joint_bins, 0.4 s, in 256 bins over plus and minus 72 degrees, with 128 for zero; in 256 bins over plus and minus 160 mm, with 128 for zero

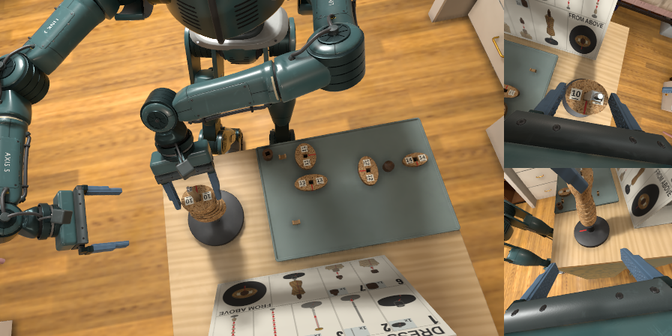R joints 88 37 -87 50 -48 93 -93, 563 -209 185, -21 67 -71, 96 30 0, 110. L joints 108 4 -102 88 -104 85 100, 524 -29 219, 52 15 -84, 27 -96 0, 76. Torso joints 369. Base. Camera 694 152 900, -33 -10 -94, -4 100 -9

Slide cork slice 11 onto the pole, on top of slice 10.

128 128 128 128 128 128 128 255 130 129 129 131 129 130 129 201 128 128 128 128
